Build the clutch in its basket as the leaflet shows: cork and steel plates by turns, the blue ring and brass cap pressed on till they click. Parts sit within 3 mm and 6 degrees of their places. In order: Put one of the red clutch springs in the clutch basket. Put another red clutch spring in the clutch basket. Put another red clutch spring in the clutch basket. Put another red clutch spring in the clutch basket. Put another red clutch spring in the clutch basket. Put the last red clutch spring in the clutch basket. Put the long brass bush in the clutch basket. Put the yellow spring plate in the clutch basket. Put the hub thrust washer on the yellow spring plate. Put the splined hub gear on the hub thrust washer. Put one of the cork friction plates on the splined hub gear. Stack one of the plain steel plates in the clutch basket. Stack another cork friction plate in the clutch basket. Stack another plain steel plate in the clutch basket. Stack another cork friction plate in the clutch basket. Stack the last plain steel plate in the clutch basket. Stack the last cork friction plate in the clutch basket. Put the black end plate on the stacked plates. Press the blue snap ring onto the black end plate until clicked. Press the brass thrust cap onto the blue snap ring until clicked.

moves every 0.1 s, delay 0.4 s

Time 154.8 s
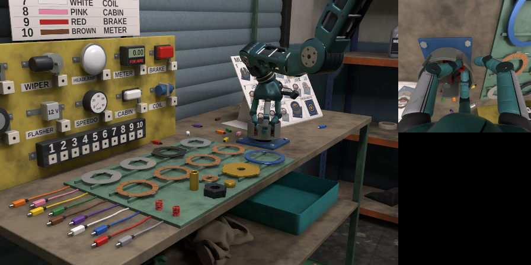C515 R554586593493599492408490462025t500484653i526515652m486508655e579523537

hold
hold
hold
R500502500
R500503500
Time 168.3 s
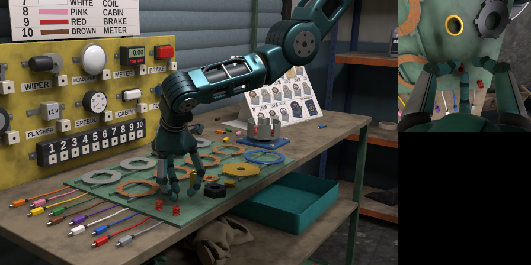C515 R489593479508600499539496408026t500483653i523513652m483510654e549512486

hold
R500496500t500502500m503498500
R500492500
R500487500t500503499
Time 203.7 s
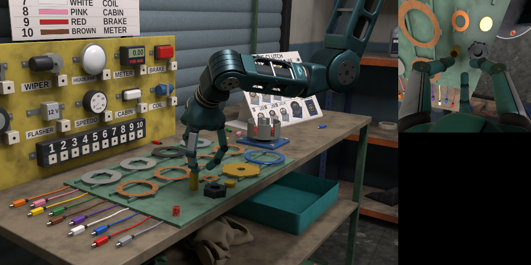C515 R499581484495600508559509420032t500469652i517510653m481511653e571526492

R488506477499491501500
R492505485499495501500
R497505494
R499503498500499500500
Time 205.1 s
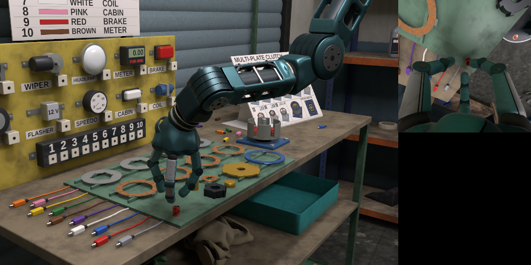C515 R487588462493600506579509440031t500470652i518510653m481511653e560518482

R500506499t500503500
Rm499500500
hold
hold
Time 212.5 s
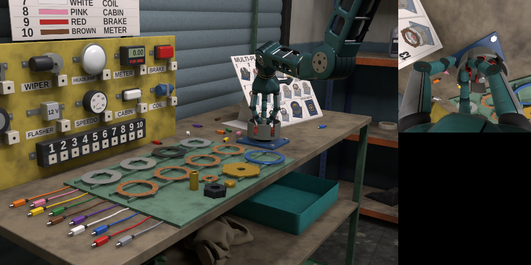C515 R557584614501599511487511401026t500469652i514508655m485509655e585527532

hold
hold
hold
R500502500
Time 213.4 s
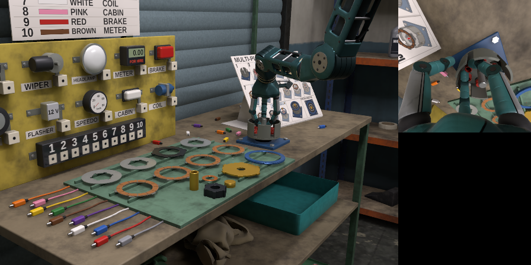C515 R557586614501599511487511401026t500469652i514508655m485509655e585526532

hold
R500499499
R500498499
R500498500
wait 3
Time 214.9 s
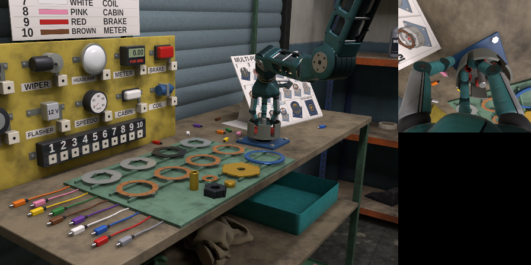C515 R557586614501599511487511401026t500469652i514508655m485509655e585526532

R500500499
hold
hold
hold
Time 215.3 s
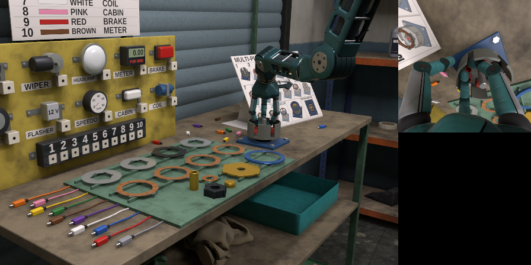C515 R556586614501599511487511401026t500469652i514508655m485509655e585526532

R500501500
hold
R500501500
hold
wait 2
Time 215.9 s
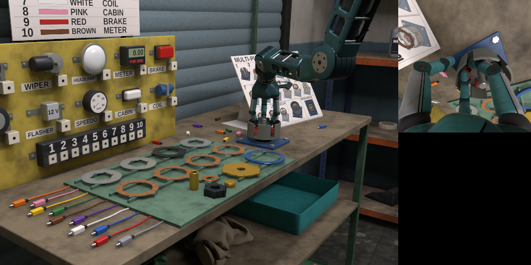C515 R556587614501599511487511401026t500469652i514508655m485509655e585526532

hold
Ri503502500m497502500
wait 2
Ri503502500m497502500
hold
Rm498501499
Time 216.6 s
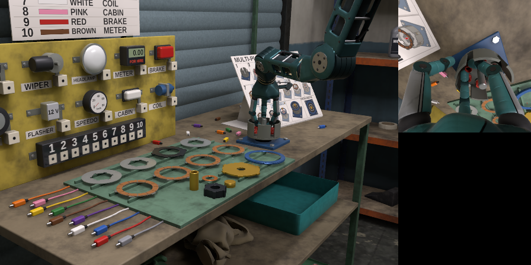C515 R556587614501599511487511401028t500469652i516509655m484509655e585526532

Ri501500499
Rm500500499
R500500500m501499499
Ri499499499m502499499
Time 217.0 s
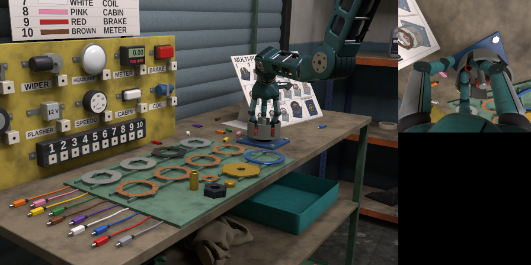C515 R556587614501599511487511401033t500469652i518511655m481511655e585526532

Ri498499499m502499499
hold
R500499500
R500492500
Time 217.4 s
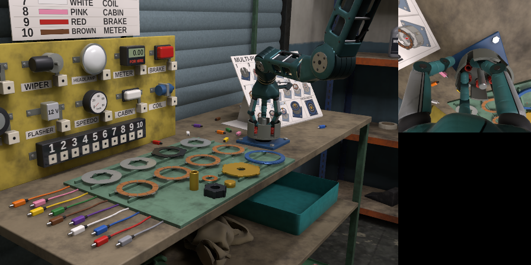C515 R556587614501599511487511401032t500469652i518510653m482510653e585526532

R500484500
R500475500
R500472499
R497474493500498500500
R493481485500496500500
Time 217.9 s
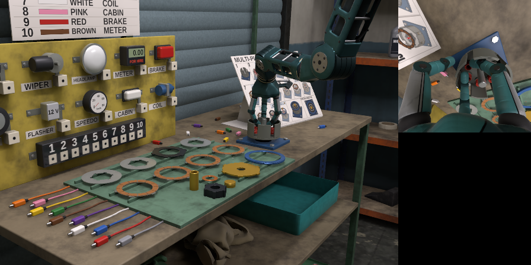C515 R556584614501599511487511401030t500469652i517510653m483510653e585527532

R487487474499494500500
R483492466499492500500
R478496457498489500500
R476498451498487500500
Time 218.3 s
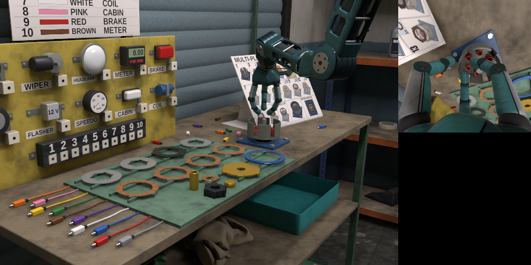C515 R555574611500599511490511401030t500469652i517510653m483510653e586527530

R475500449498486500500
R475502449498486500500
R475503449498486500500
R474504449498485500500
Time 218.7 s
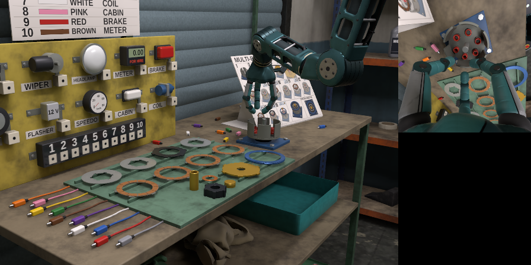C515 R547571594499600510504510401030t500469652i517510653m483510653e588530521

R474505449498485499500
R475505449498485499500
R475506449498484500500
R474506449498484500500
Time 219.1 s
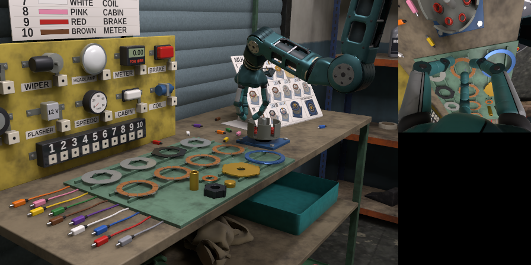C515 R536572573498600508524508403030t500469652i517510653m483510653e592531512

R474506450498484500500
R474506449498484500500
R474506449498484500500
R474506449498484499500
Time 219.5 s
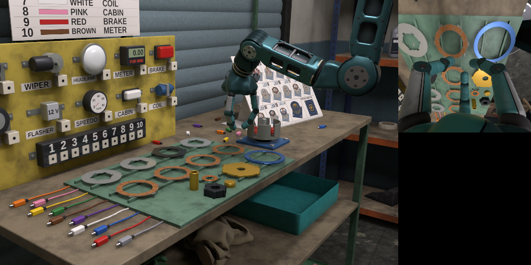C515 R526574552498600506545506411030t500469652i517510653m483510653e594532508

R474506449498484499500
R474506449498484499500
R474506449498485499500
R474506450498485500500
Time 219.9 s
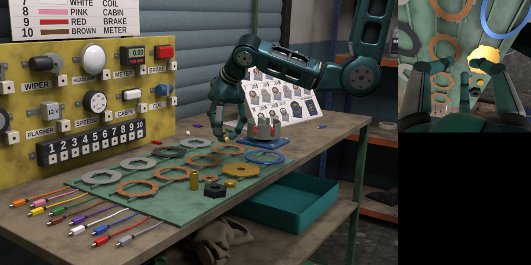C515 R515577531498600504565504424030t500469652i517510653m483510653e592532507

R476506454498487500500
R480505461499489499500
R486504472499492499500
R492504482499495500500
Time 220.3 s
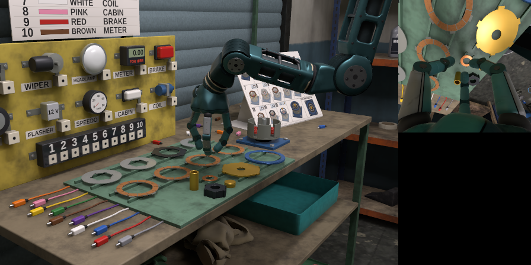C515 R504579510499600502580502440030t500469652i517510653m483510653e584531504

R497504492
R499503498
hold
hold
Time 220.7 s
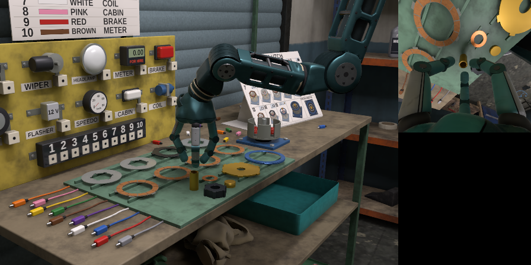C515 R498581497500600501587500450030t500469652i517510653m483510653e578529501

hold
hold
hold
R500507500t500504500i506503500m494503500
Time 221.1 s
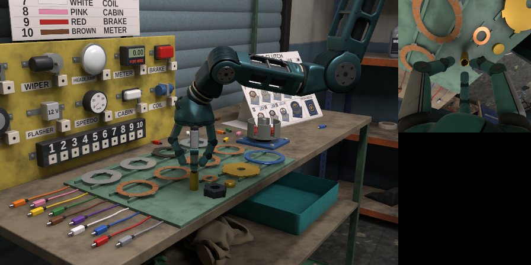C515 R498582496500600500587500450030t500469652i517510653m483510653e578529501

R500513501
R500515501
R500512500
R500509500t500501500
R500506500
R500503500
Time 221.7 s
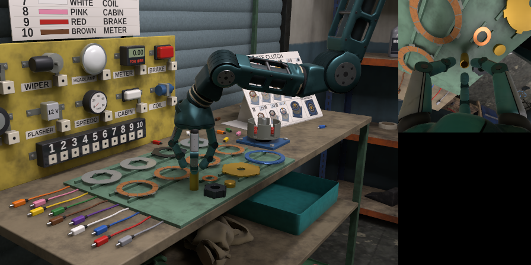C515 R498586497500600500587500450035t500473652i522512653m478513653e578529501

R500501500
Ri500500499
hold
Rt500503500i497498500m503498500
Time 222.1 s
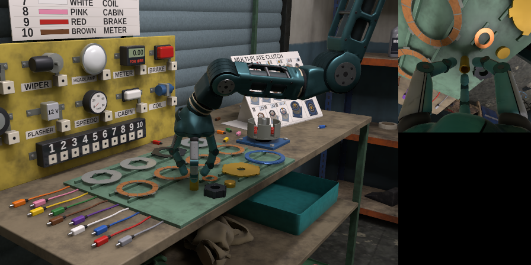C515 R498589497500600500587500450036t500474652i523513653m477513653e578529501

Rt500508500i492495500m508495499
Rt500512500i490494500m511493499
Rt500502500i498499499m503498499
Rt500506497i492495496m508495496
Rt500510494i486492492m514492492
Rt500515493i481489489m519489489
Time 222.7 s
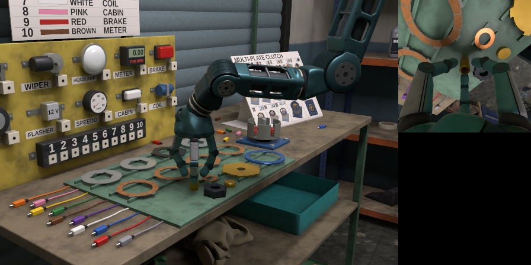C515 R498589496500600500587500450029t500477652i520512653m480512653e578529501

Rt500513494i483490490
Rm517490490
hold
hold
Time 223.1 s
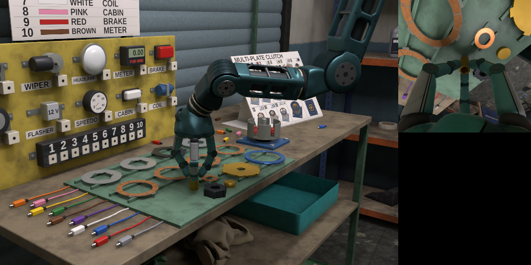C515 R498589496500600500587500450017t500483651i515508651m486508651e578529501

R500497500
R500495500
R500493500
R501492501500501500500
R503491506500503500500
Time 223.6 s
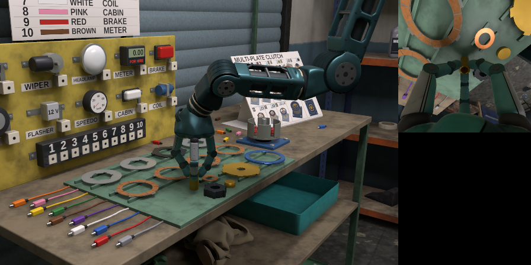C515 R498589497500600500587500450016t500484651i514508651m486508651e578529501

R507491513500505500500
R512490523500508500500
R518490532500511500500
R521490540500514500500
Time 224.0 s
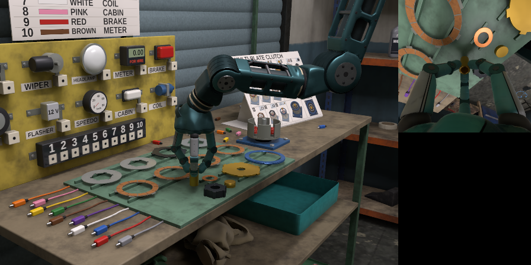C515 R498586497500600500586500449016t500484651i514508651m486508651e578529501

R524491545500516500500
R525491547500518499500
R525491546500519499500
R524491546501519500500
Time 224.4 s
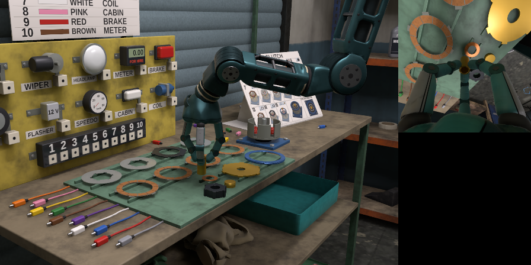C515 R505582509499600500577500436016t500484651i514508651m486508651e584531504

R525492547501518500500
R525492547501519499500
R525492547500519499500
R524491546501519500500
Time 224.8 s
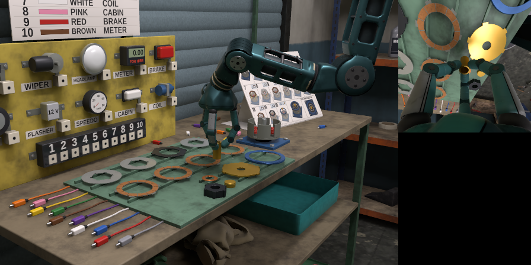C515 R515578529499600500558500418016t500484651i514508651m486508651e590531507

R524491546501519500500
R525492547501519499500
R525492547500519499500
R524492547500519499500
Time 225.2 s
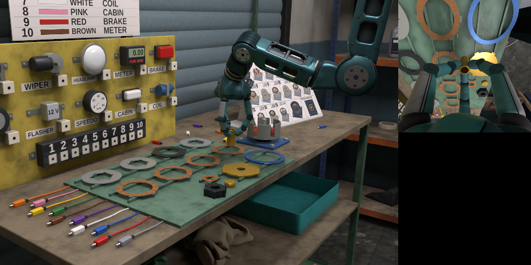C515 R526575548499600500534500406016t500484651i514508651m486508651e592532509

R524493547501518500500
R525493547501518500500
R525493547501518499500
R524493547501517499500
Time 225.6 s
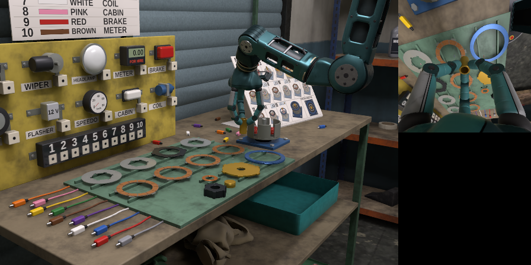C515 R535572565499600499511499401016t500484651i514508651m486508651e590531512

R524495546501516499500
R522497541501515500500
R519497535501513500500
R514498525501509500500
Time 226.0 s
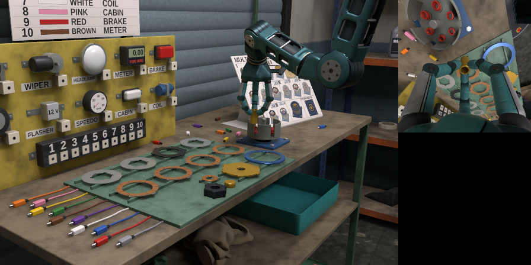C515 R546569587500600500482500402016t500484651i514508651m486508651e585529522

R508499516500505500500
R504500507500502499500
R501500502
hold
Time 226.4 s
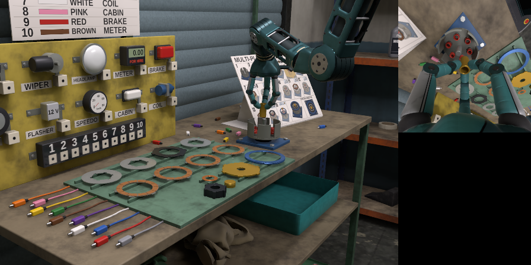C515 R554568601499600500464500407016t500484651i514508651m486508651e583526531

hold
R500500500
hold
hold
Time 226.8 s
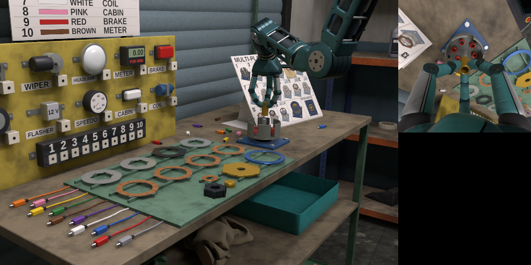C515 R555568603500600500462500407016t500484651i514508651m486508651e583526533

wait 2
R500503500
R500506500501501499500
R500507500
R499506500
R500507500
R500510499
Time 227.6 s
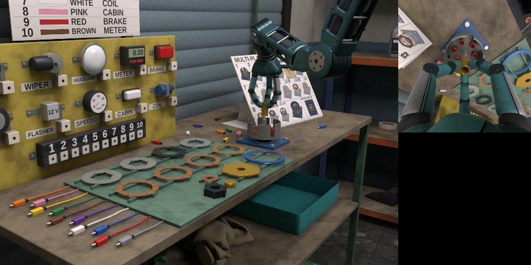C515 R555569603500600500462500407016t500484651i514508651m486508651e583526533

R500514500
R500517500
R500519500
R500519500
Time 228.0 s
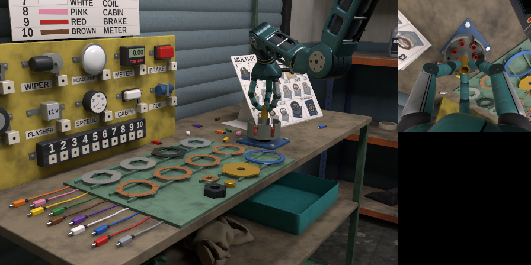C515 R555572603501600501462501408016t500484651i514508651m486508651e583526532

R500516500
R500511500
R500506500
hold
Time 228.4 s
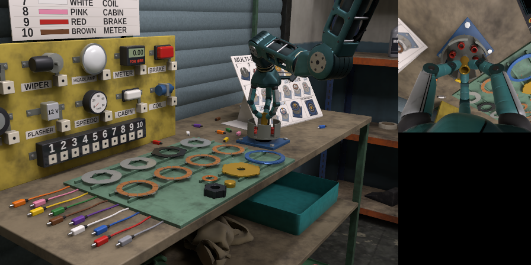C515 R555579603501600501462501408016t500484651i514508651m486508651e583526531

hold
R500500500
hold
hold
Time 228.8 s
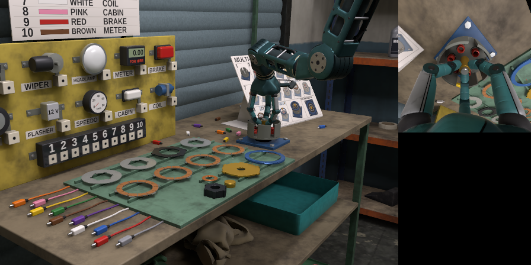C515 R555583603501600501462501408016t500484651i514508651m486508651e584526531

Rt500509496i487492493m513492493
Rt500503499i495497498m505497498
Rt500499500i501500500m499500500
Rt500499500
Rt500498499i501501499m499501499
Rt500498499i502501499m498501499
Rt500497500i503502500m497502500
hold
Rt500497501i503502501m497502501
hold
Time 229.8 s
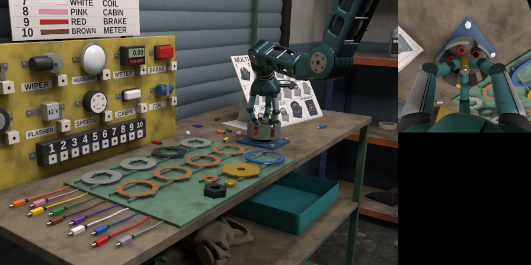C515 R555584603501600501462501408021t500481651i516509651m484509651e584526531

R500499500t500498501m498501501
R500494500
R500488500t500499500i501501500
R500485500
R501484500
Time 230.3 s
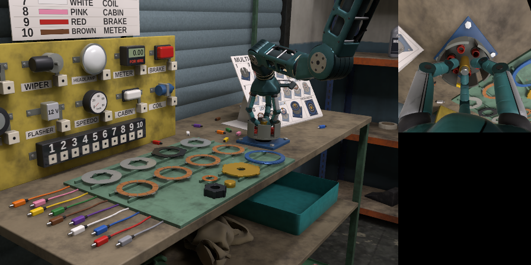C515 R555584603501600501462501408029t500477652i520511652m480511652e584526531

R500488500
R500493500
hold
R500499500
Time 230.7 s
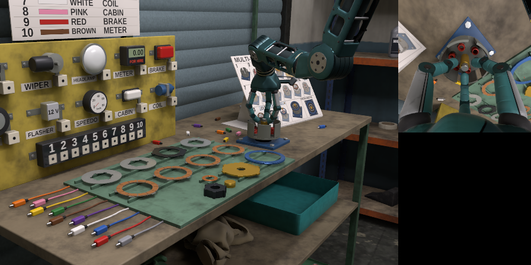C515 R555579603501600501462501408031t500476652i521512652m480512652e584526531

hold
hold
R498497493500498500500t500494500i505503500m494503500
R495494485499497501500t500488500i510506500m489506500
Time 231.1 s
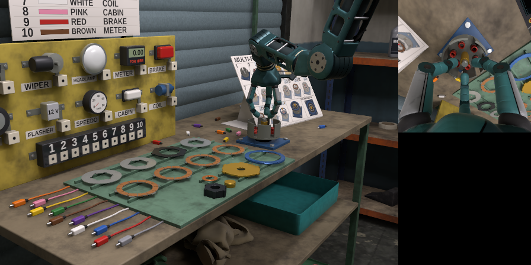C515 R555576603501600501462501408031t500476652i521512652m480512652e583526531

R491492474499495501500t500484500i514508500m486508500
R488492465500493501500t500483500i515509500m484509500
R485494456500490502500t500483500i516509500m484509500
R483496451499489502500t500483500i516509500m484509500
R482500448499488502500t500483500i516509500m484509500
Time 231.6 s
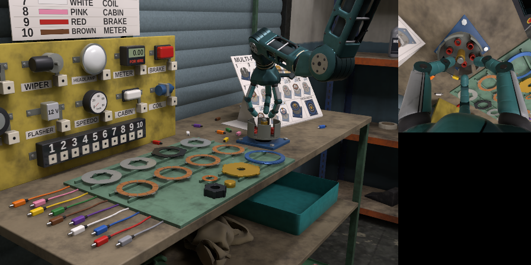C515 R553574598500600500465500406052t500465652i530517652m471517653e584528528

R482504449499488502500t500483500i516509500m484509500
R483507449498487502500t500483500i515509500m485509500
R482508449498487502500
R482510449498486502500
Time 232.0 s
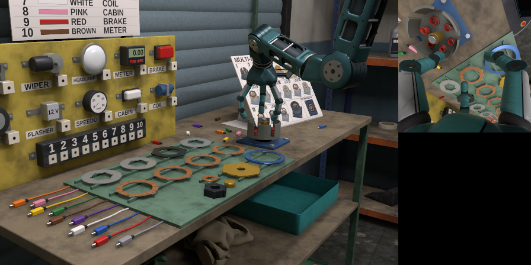C515 R546572578498600501480500402097t500443653i549528652m451528653e589531516

R482511449498486502500m498501499
R482512448498485502500
R482512449498485502500
R482512449498485502500
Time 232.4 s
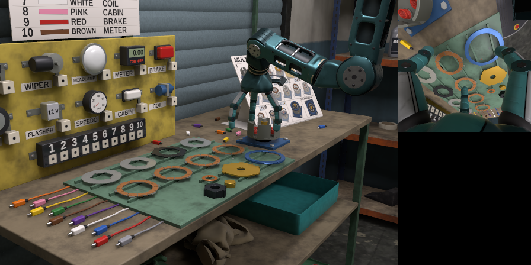C515 R539575557496600499499499400130t500426653i563536653m437536653e596532508

R482512450497485502500
R483512454497486502500
R485511461498488501500
R489510471498491501500
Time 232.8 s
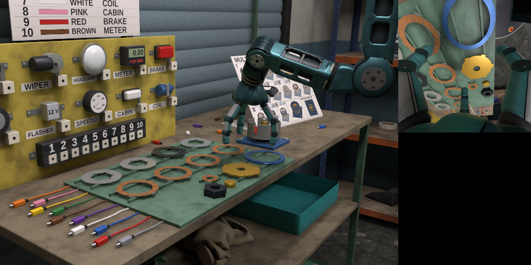C515 R532580536494600496520497402131t500426653i564537653m436537652e602532505

R493509482499495501500
R497507492499498501500
R499504498
hold
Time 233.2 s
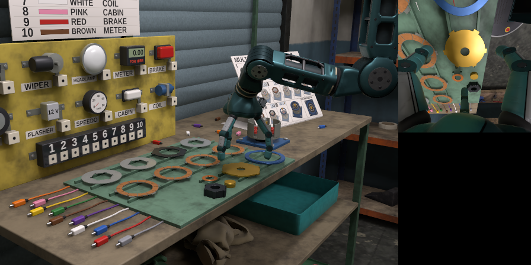C515 R526585520494600493537496407131t500426653i564537653m436537652e601532506

hold
hold
hold
hold
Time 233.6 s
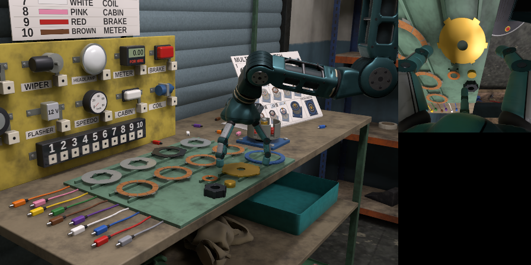C515 R525587518493599492538495408131t500426653i564537653m436537652e601532506

R501502503
R502504506
R502507508
R502508507
R501510505
R501510502
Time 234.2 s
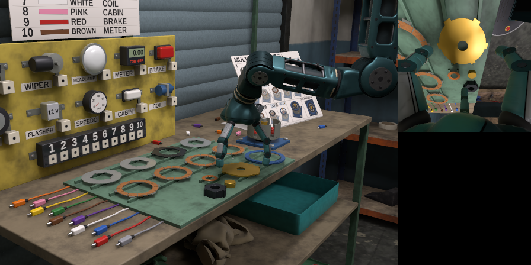C515 R525587518493599492538495408131t500426653i564537653m436537652e602532505

R500511500
R500511500
R500509499
R499505499
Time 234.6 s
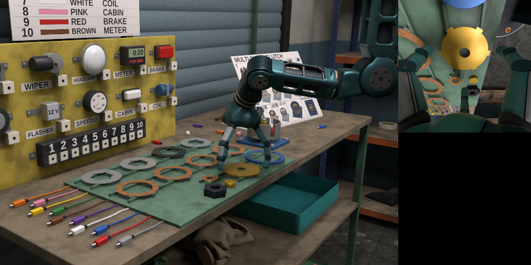C515 R526591521493599492538495408131t500426653i564537653m436537652e602532505

R497502497
R496501495
R496500494
R496500495
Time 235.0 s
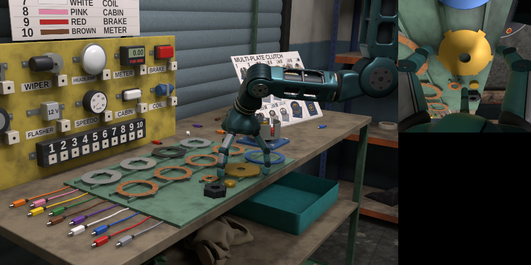C515 R526595521493599492538495408131t500426653i564537653m436537652e602532505

R497500496
hold
hold
R500500500
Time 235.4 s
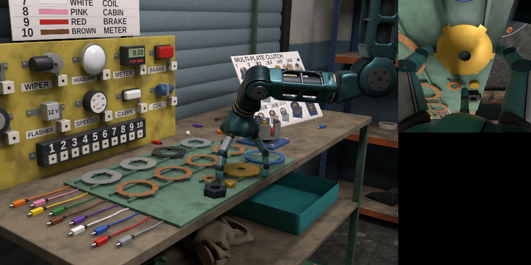C515 R524595519493599492538495408131t500426653i564537653m436537652e600532506

hold
hold
Rt500505500i494497500
hold
Ri494497500
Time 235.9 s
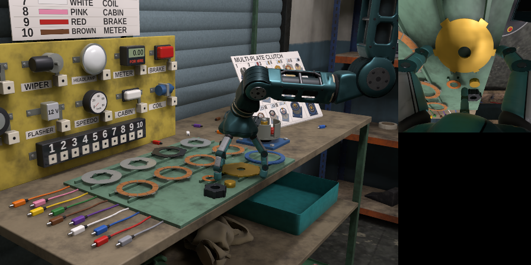C515 R524595518493599492538495408127t500429652i561535652m436537652e600532506

Rt500504500i493496501
Rt500504500i491495501
Rt500505500
Rt500506500
Rt500507500i491495501
Rt500508500
Rt500509501
Rt500509501
Rt500510502
Rt500509502
